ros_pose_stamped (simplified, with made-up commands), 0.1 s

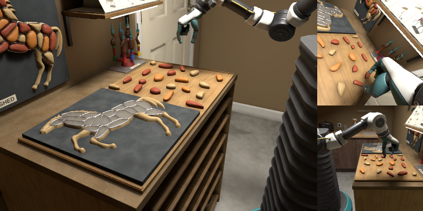R 532 -396 162, 0 0 -100, 97 23 0, 23, tips 15 20 125, 15 74 125, 6 43 74, -10 40 66, -21 39 60. Base. Camera 386 789 471, 20 -86 -47, -97 -22 -1
pose: {position: {x: 0.5324, y: -0.3964, z: 0.1617}, orientation: {x: 0.620, y: 0.785, z: -0.001, w: 0.001}}
gripper: {position: 0.0232}
thumb: {thumb_x: 0.0152, thumb_y: 0.0204, thumb_z: 0.1246}
index: {index_x: 0.0153, index_y: 0.0738, index_z: 0.1254}
middle: {middle_x: 0.0061, middle_y: 0.0433, middle_z: 0.0744}
ring: {ring_x: -0.0097, ring_y: 0.0405, ring_z: 0.0665}
little: {little_x: -0.0214, little_y: 0.0390, little_z: 0.0600}
base: {forward: 0.0000, left: 0.0000, turn_left: 0.000}

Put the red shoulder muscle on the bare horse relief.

pose: {position: {x: 0.5361, y: -0.3981, z: 0.1448}, orientation: {x: 0.616, y: 0.787, z: 0.000, w: 0.000}}
gripper: {position: 0.0230}
thumb: {thumb_x: 0.0152, thumb_y: 0.0200, thumb_z: 0.1250}
index: {index_x: 0.0156, index_y: 0.0734, index_z: 0.1251}
middle: {middle_x: 0.0058, middle_y: 0.0434, middle_z: 0.0747}
ring: {ring_x: -0.0098, ring_y: 0.0405, ring_z: 0.0662}
little: {little_x: -0.0213, little_y: 0.0390, little_z: 0.0601}
base: {forward: 0.0001, left: 0.0001, turn_left: 0.000}
